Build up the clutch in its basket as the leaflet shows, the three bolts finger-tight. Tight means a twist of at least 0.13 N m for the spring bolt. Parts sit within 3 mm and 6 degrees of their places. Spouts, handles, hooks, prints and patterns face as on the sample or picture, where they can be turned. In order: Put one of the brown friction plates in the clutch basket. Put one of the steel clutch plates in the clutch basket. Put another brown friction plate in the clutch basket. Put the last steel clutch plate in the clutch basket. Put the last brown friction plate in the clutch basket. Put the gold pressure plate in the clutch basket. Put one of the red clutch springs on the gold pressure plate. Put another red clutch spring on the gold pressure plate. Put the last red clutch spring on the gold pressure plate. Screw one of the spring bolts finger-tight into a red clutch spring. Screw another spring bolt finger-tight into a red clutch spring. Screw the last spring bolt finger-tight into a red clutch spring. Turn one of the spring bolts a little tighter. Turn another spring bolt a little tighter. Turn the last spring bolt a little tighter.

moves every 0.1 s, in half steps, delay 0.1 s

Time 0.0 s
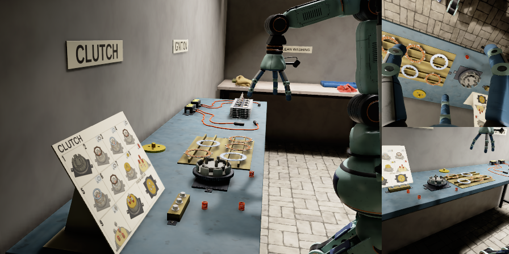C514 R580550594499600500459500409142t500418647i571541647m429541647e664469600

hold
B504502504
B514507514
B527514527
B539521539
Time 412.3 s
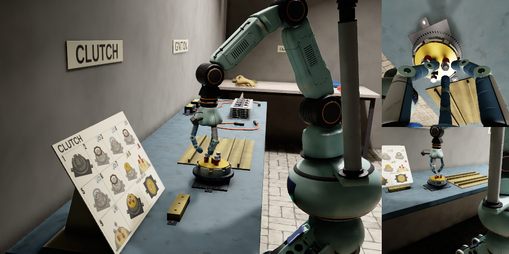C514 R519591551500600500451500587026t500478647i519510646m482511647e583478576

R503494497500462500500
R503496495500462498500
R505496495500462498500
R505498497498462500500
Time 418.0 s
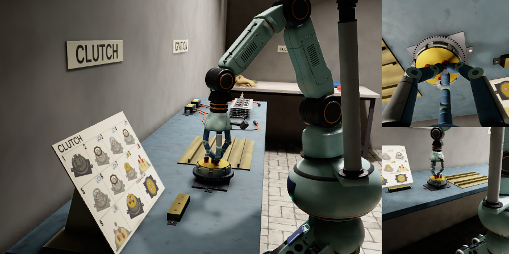C514 R527594544500600500415500447007t500488646i510506646m490506646e585477574

R500502500500548500500
R500502500500558500500
R500502500500556500500t500524484i471484476m529482476
R500502500500534498500t500527482i468482472m532480472
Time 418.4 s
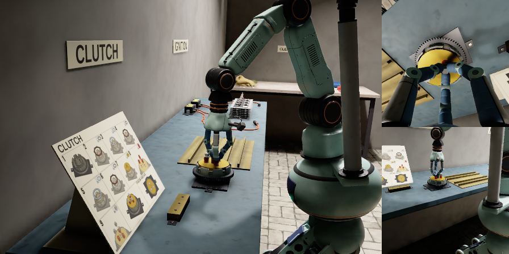C514 R527594544499600500402499480007t500488646i511505646m490507646e585477574

R500502500500512498500t500530479i465481468m534478467
Rt500531478i463480465m535477465
Ri463481465
R500502498500502500500
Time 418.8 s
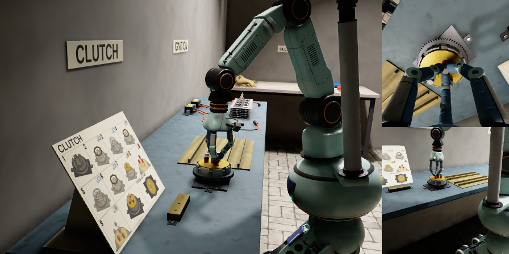C514 R527594544500600500400500490007t500489646i511505646m491507646e585477574

R500502498500524500500
R500502500500546498500
R498502500500554498500
R498502500500552500500
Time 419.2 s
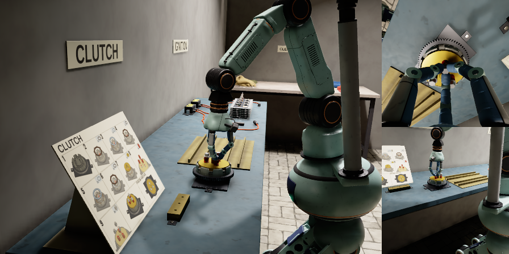C514 R527594544500600500400500508007t500489646i511505646m491507646e585477574

R498502500500534500500
hold
hold
R499502498500524498500
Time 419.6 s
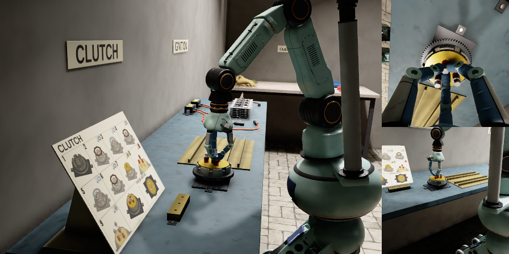C514 R527594544499600500406499533007t500489646i511505646m491507646e585477574

R499502498500548498500
R498502500500558500500
R498502500500554500500i462483465m534475465
R499502498500534500500
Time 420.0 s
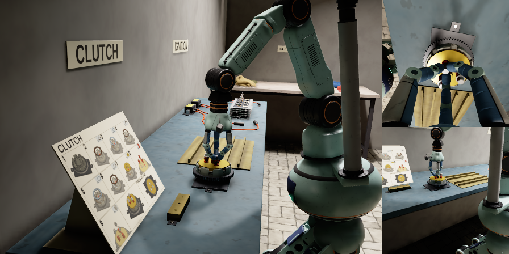C514 R527594544500600500418500558008t500488646i512504646m491508646e585477574

hold
hold
R496502499500520498500i460485465m532473466
R496502499500538498500
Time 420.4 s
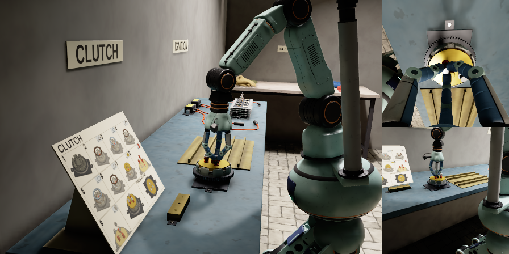C514 R527594544499600500429499570008t500489646i512504646m492508646e585477574

R496502499500544498500
R496502499498540500500
R496502499498526500500
hold
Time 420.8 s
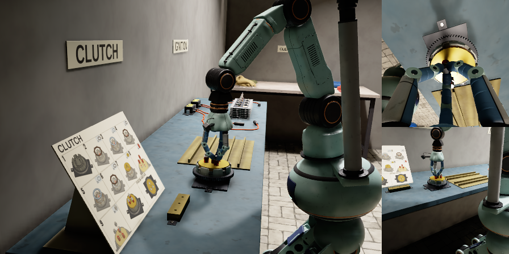C514 R527594544500600500451500587008t500488646i512503646m492508646e585477574

Rt501531477i459487464m531472465
hold
R496502499500504498500
R496502499500522498500t501531478m531471465
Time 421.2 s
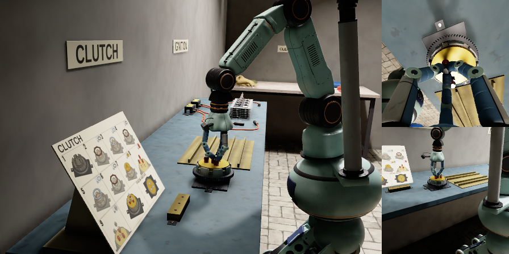C514 R527594544500600500454500589008t500488646i512503646m492508646e585477574

R496502499500536500500
R496502499500526500500
Rt501531478i458488464m530470465
Rt501531478
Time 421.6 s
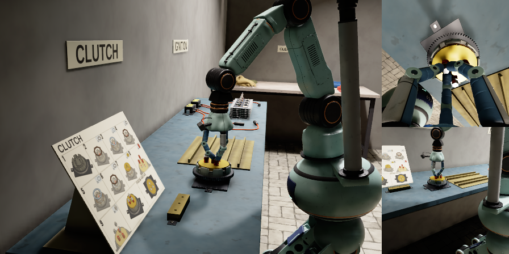C514 R527594544499600501470499595008t500489646i513503646m492508646e585477574

Rt501531478m530469465
R496502499498504500500t501531478i458489464
R496502499498520500500t502531478
R496502499498536500500t502531478m529469465
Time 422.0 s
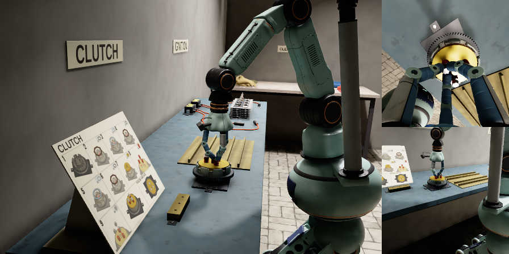C514 R527594544500600501471499596008t500489646i512503646m492508646e585477574

R496502499500528500500t502531478i457489463
Rt502531478m529468465
Rt502531478i457490463
Rt502531478
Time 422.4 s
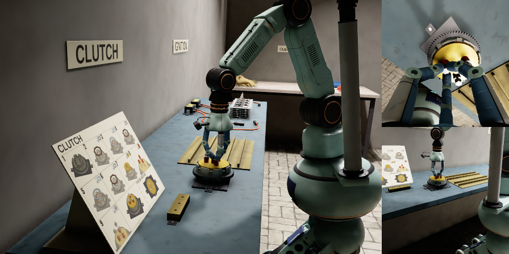C514 R527594544499600501487499599008t500489646i512504646m492508646e585477574

R496502501499504498500t502531478m529467465
R496502501498520500500t502531478
R496502499498536500500t502531478i457490463
R496502499498528500500t502531478m529467464
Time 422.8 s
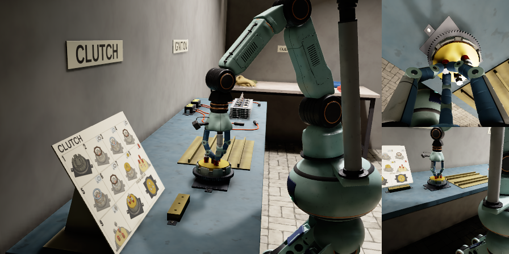C514 R527594544500600501497499600008t500489646i512504646m492508646e585477574

Rt502531478
Rt502531478i457491463m528466464
Rt502531478
Rt502524484i463490471m526472472
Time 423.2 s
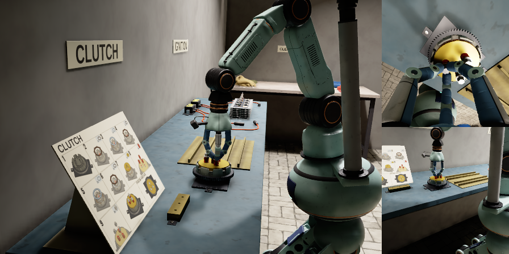C514 R527594544500600500505500600008t500488646i512504646m492508646e585477574

Rt501509496i487496494m509491494
Rt500499500i501500500m499501500
Rt500497500i503502500m497502500
Rt500495500i504503500m495502500
Rt500492500i507506500m491502500
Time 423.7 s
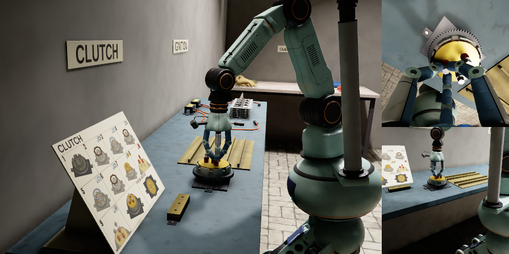C514 R526595544500600500505500600012t500486647i513504646m490510647e585477574

Rt500493500i504505500m490501500
Rt500496500m493500500
R500498502500498500500m498500500
R500490502500494500500
